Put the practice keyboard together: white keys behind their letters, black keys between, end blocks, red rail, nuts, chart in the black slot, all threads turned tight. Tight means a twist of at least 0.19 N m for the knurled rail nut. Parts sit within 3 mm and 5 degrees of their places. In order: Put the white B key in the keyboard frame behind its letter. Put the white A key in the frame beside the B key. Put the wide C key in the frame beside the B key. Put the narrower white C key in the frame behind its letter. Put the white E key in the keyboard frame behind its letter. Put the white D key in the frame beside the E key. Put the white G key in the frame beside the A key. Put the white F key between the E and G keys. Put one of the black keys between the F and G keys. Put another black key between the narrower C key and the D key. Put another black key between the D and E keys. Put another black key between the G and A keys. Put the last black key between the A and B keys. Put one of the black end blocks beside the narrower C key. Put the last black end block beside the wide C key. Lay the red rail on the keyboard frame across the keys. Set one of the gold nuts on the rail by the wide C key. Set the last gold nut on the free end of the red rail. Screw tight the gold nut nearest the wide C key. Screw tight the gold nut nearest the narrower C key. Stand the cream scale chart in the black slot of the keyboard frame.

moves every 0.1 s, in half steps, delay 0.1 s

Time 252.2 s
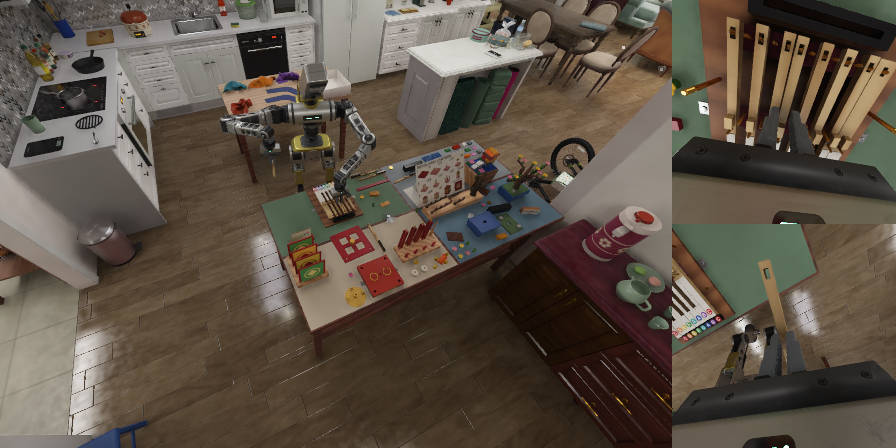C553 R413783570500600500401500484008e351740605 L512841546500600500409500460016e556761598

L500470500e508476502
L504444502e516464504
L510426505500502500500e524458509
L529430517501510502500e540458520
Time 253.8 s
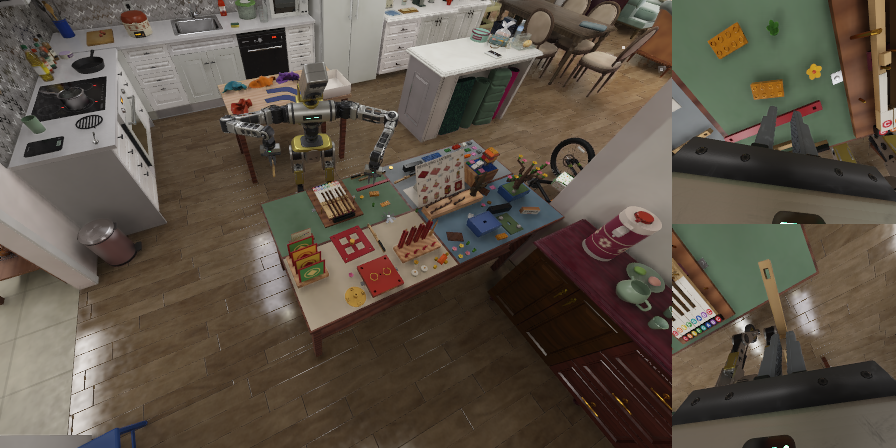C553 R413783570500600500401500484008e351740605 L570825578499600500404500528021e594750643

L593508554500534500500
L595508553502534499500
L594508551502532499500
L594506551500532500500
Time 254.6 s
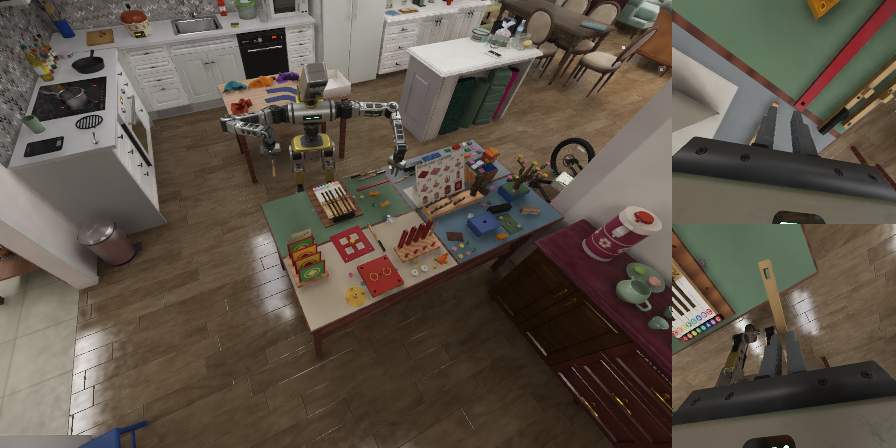C553 R413783570500600500401500484008e351740605 L611829601499600499430500571021e597751669

L591508550502534499500
L580518543501530497500
L564528536500524500500
L538530521500514500500
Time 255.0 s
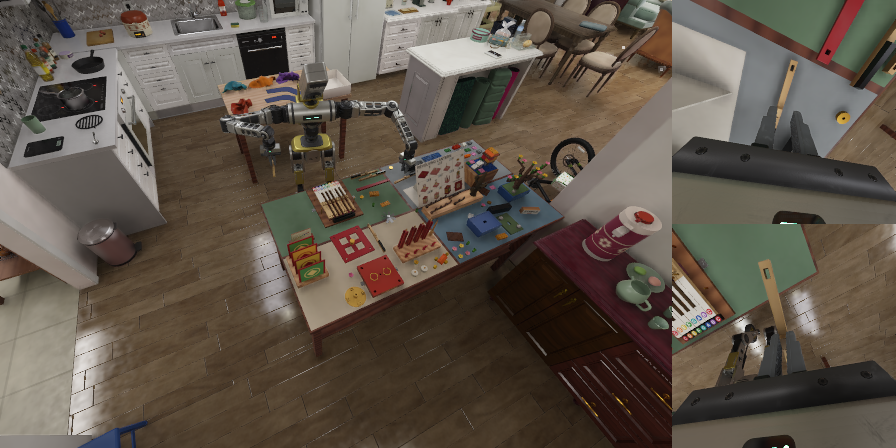C553 R413783570500600500401500484008e351740605 L629832611499600500447500585021e597751670

L514528508
L503516501
hold
hold
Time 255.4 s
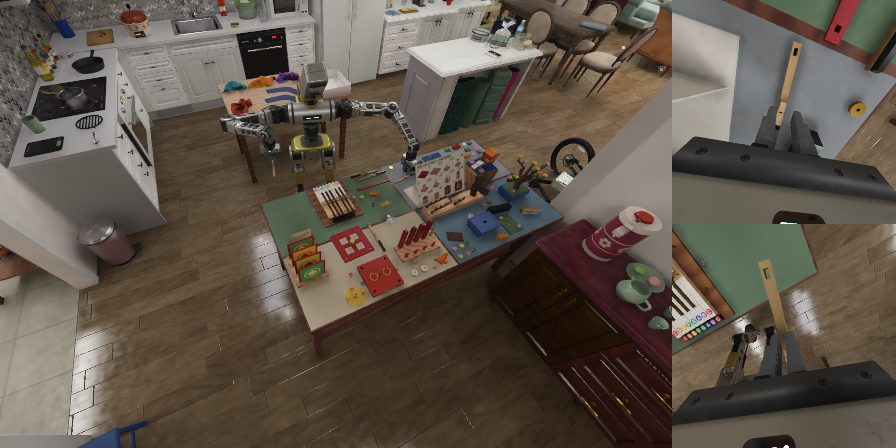C553 R413783570500600500401500484008e351740605 L631836612500600500449500586021e597751669

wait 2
L502506499
L503514501
L503524501
L503530501
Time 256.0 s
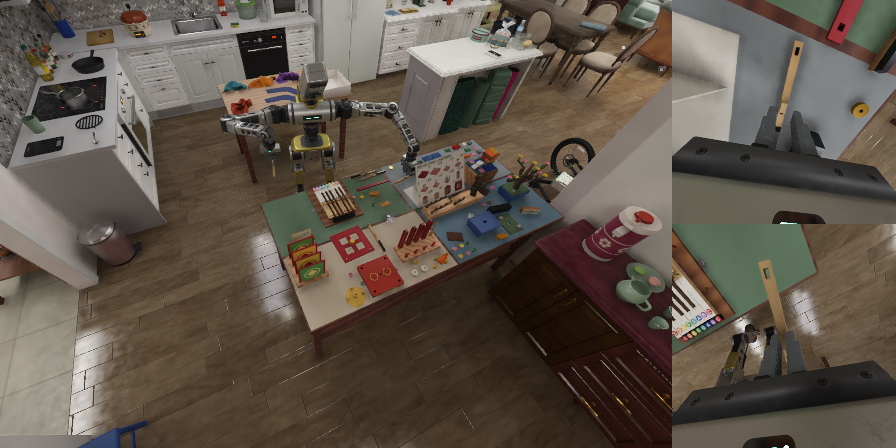C553 R413783570500600500401500484008e351740605 L631839612500600500448500586021e597752667

L502534499
L500534500
L501526502
L500516500
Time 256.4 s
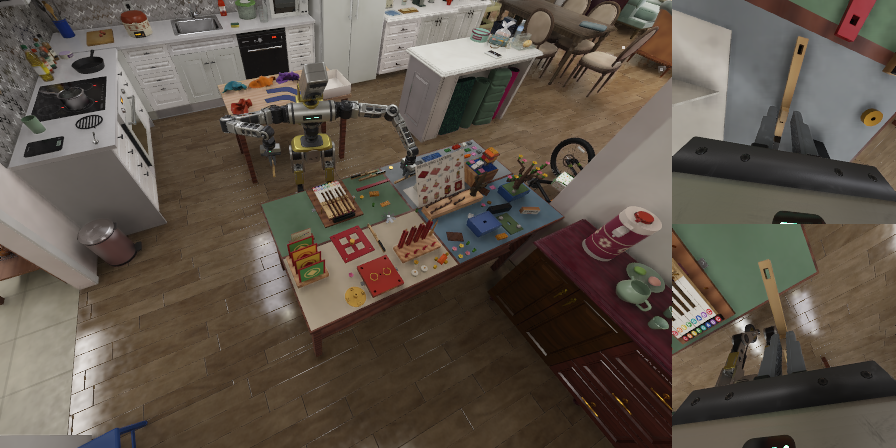C553 R413783570500600500401500484008e351740605 L631846612500600500448500586021e597754663

L500508500
hold
hold
L500500500500500500479
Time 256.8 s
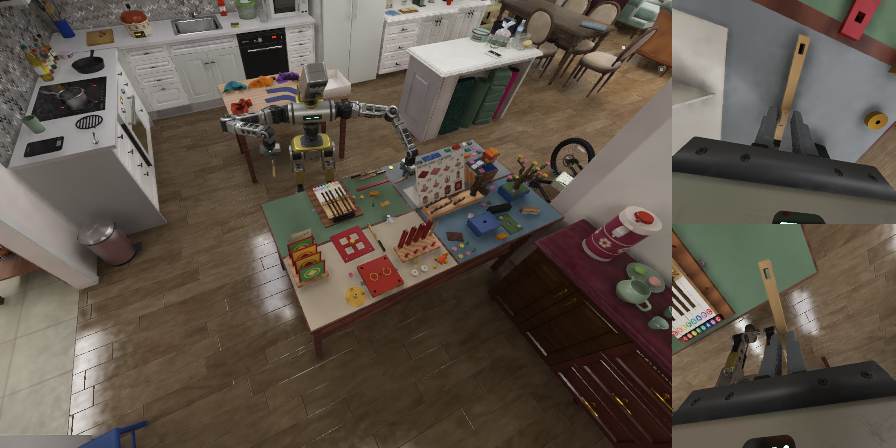C553 R413783570500600500401500484008e351740605 L631847612500600500448500586021e597754663

hold
hold
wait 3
L500488500
L500470500
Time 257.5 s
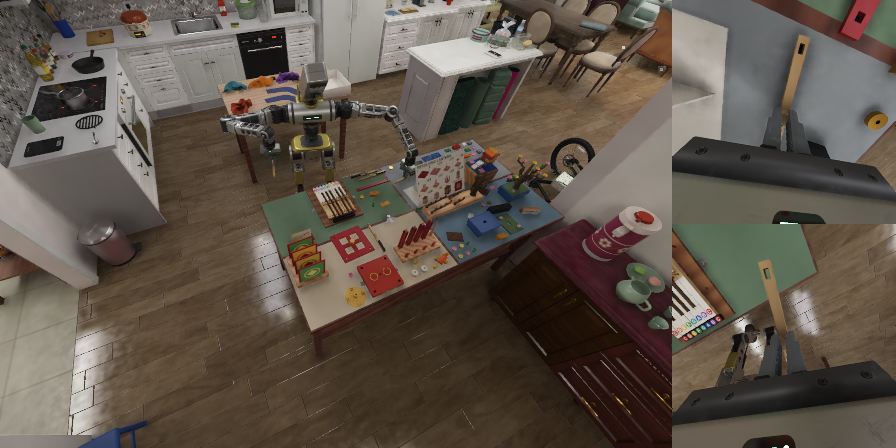C553 R413783570500600500401500484008e351740605 L631847612500600500448500586008e597754663

L499444498
L492424495500498500500
L473420486500492500500
L452430475500484500500
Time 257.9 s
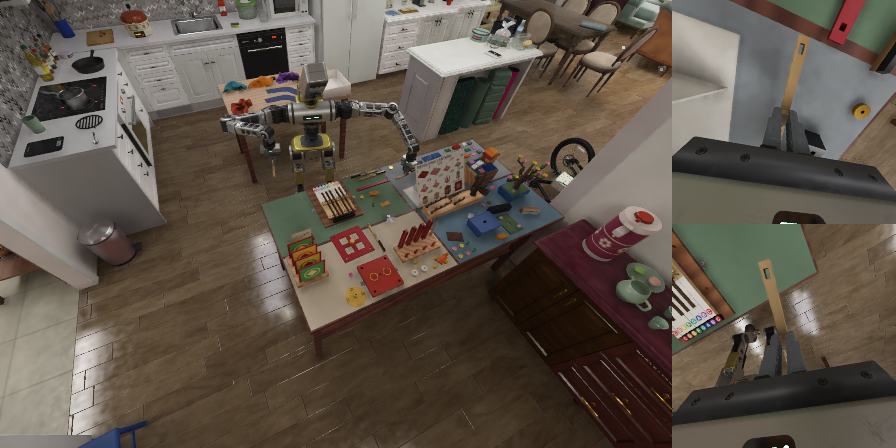C553 R413783570500600500401500484008e351740605 L630834611500600500447500585008e597751670

L428454462500476500500
L413478452501470502500
L406490449501468502500
L405494447500468500500
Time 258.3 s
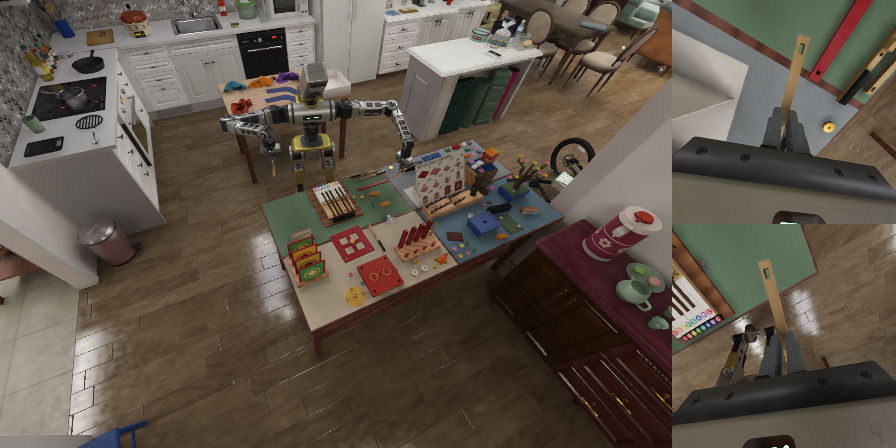C553 R413783570500600500401500484008e351740605 L614825602500600500432500573008e597750669

L405494447498466501500e502496461
Re499494503 L405494447498466501500e500492453
L406494449500468500500e499496444
L406494449500468500500e498500438
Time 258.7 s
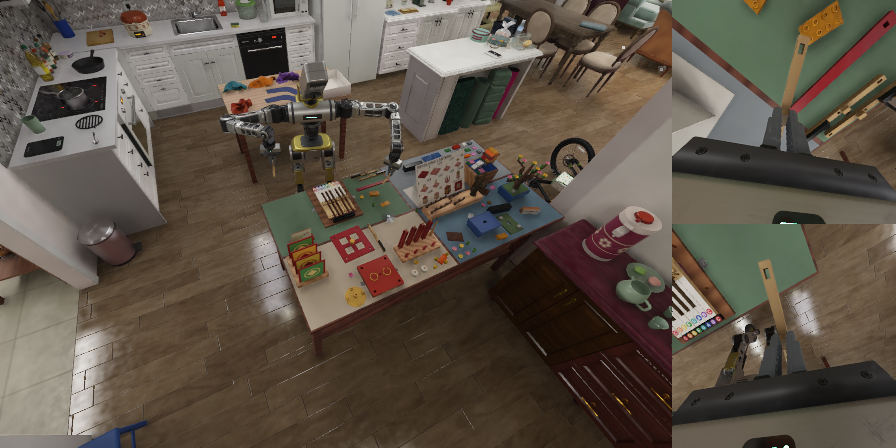C553 R413783570500600500401500484008e351740605 L593824591500600500416501555008e597750659

L405494450499466503500e492498437
L406492449499466503500e488496430
L406492449500468500500e482496424
L405494447500468500500e476494421
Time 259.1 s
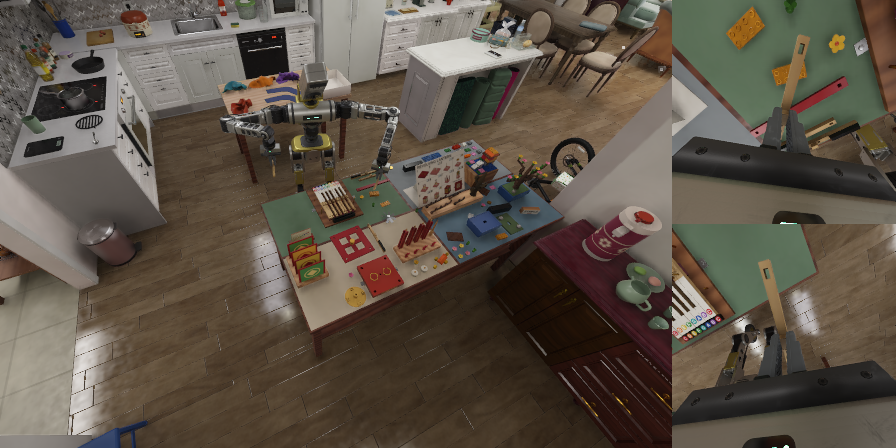C553 R413783570500600500401500484008e351740605 L572822580500600500405500532008e594749644

L405494447498466501500
L406492449498466501500
L406492449500468500500
L406494449500468500500e449496419
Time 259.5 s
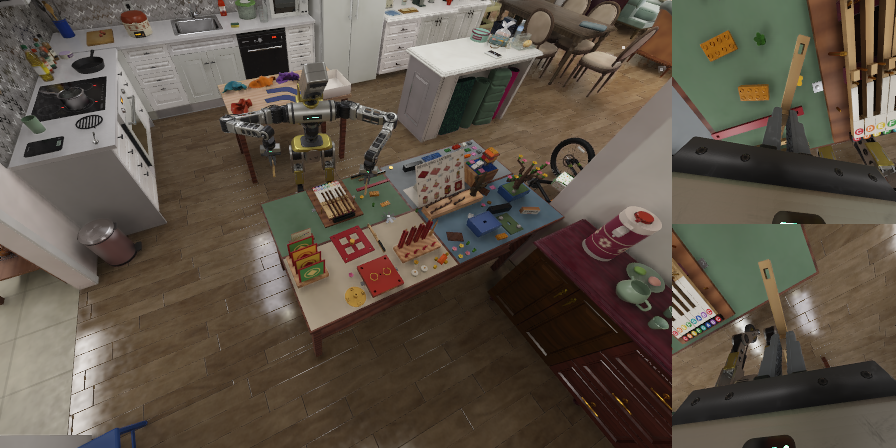C553 R413783570500600500401500484008e351740605 L551821568500600500400500508008e587749626

L405494447498468501500
L405492447498468501500
L406492449498468501500
L407496451498468501500
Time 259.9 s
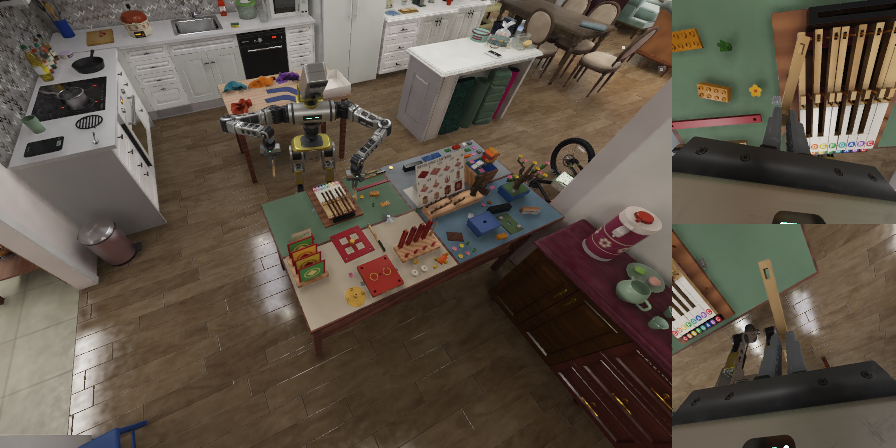C553 R413783570500600500401500484008e351740605 L530819557500600500401500484008e574749609

L412504450498468501500e426502439
L419516455500472500500
L443536467500480500500
L465554481498488501500
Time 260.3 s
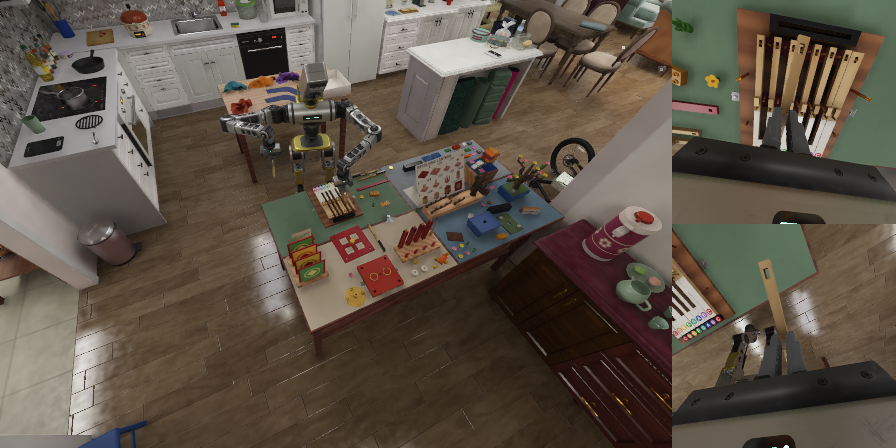C553 R413783570500600500401500484008e351740605 L512821547500600500407500463008e558751598

L488550491
L497534499
L501518502
hold
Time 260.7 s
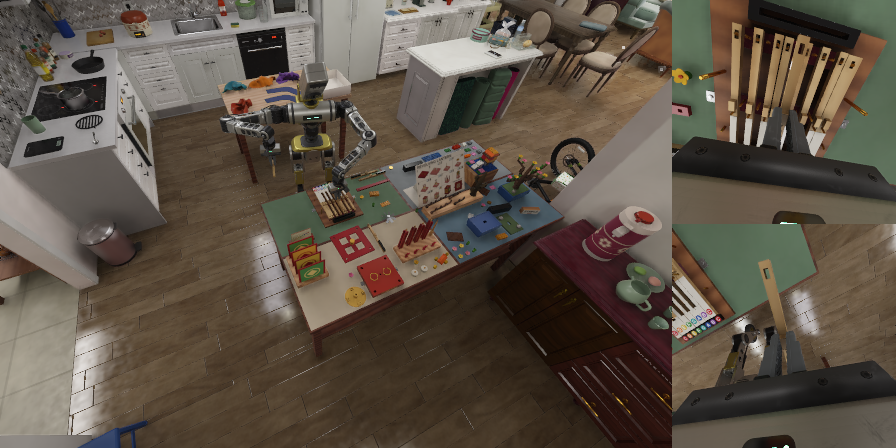C553 R413783570500600500401500484008e351740605 L509831545500600499409500459008e556756597

L502500499
hold
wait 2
L500502500
L500504500
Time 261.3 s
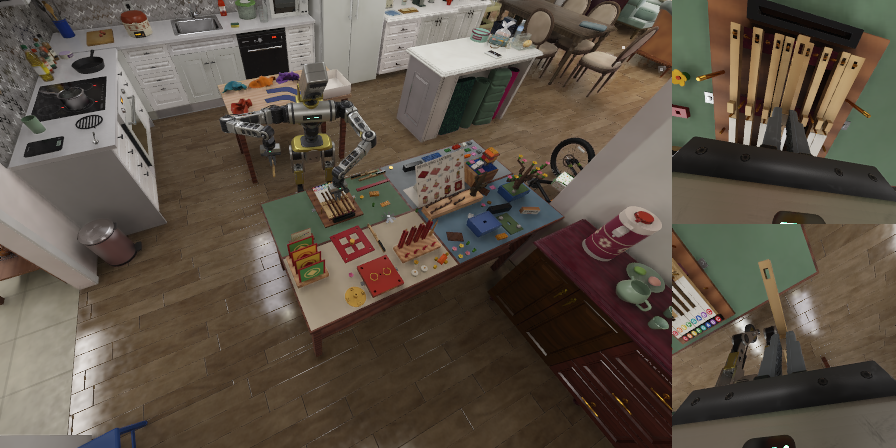C553 R413783570500600500401500484008e351740605 L509831545500600499409500459008e556756597

L500508500
L500510500
L500510500
L500510500
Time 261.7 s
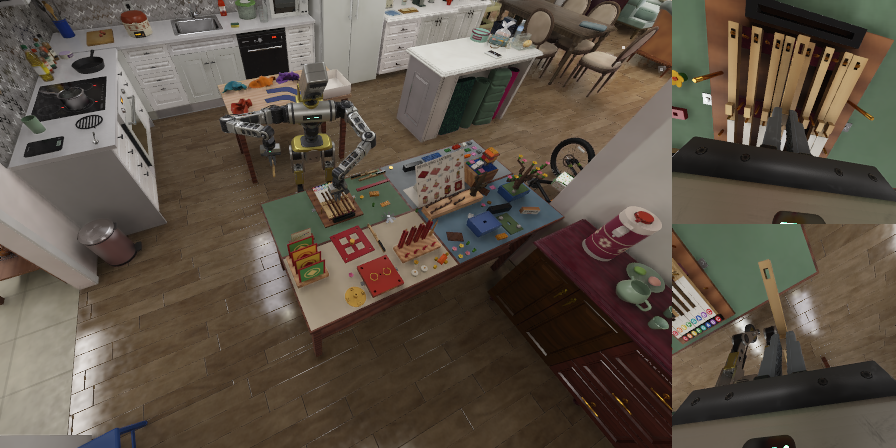C553 R413783570500600500401500484008e351740605 L509833545500600499409500459008e555757597

L500510500
L500510500
L500510500
L500510500
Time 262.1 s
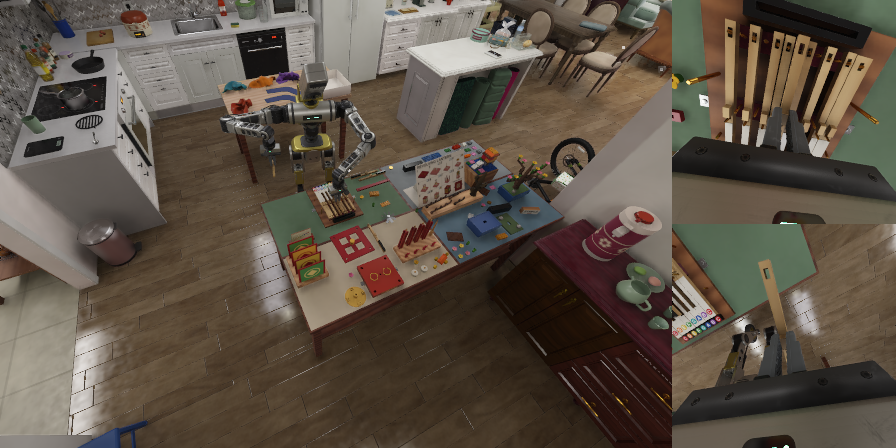C553 R413783570500600500401500484008e351740605 L509836545500600499409500459008e555759597

L500510500
L500510500
L500508500
L500508500
